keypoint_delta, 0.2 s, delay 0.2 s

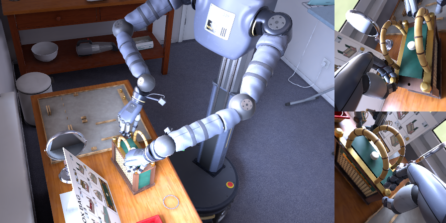R -59 1055 1036, 0 100 0, -61 0 -79, 21, tips 15 29 124, 24 64 126, 6 65 125, -10 40 66, -21 40 60. L -22 1056 838, 0 100 0, 94 0 -34, 7, tips 15 -35 124, 23 -59 125, 5 -56 125, -10 -43 56, -22 -42 51. Base. Camera 1202, 6 67 74, 100 -9 0

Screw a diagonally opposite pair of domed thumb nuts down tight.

R501502500497500495502500502t500502500i499497499m500497500r500500500l500500500 L500499501493500502507500497t498477490i497517493m501507497r500500500l500500500 B500500500
